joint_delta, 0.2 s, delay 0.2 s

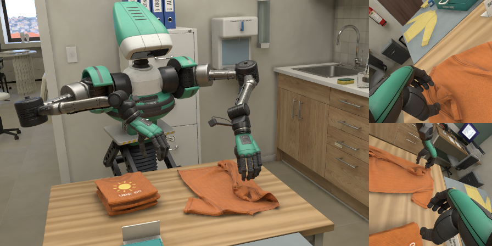R joints 86 69 -71 122 -95 62 -171, 466 -165 180, -1 0 -100, 72 70 0, 46, tips 15 16 124, 21 77 125, 4 78 125, -13 78 122, -28 80 109. L joints 106 40 -111 93 72 -44 41, 604 107 87, -1 0 -100, -92 38 1, 40, tips 15 -19 124, 21 -74 125, 4 -74 125, -13 -74 121, -27 -77 109. Torso joints 228. Base. Camera 1564 -676 641, -83 48 -28, 51 86 -4

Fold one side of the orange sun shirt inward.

R707512275487551434484501t500500500i500500500m500500500r500500500l500500500 L495485494496456482581501t500500500i500500500m500500500r500500500l500500500
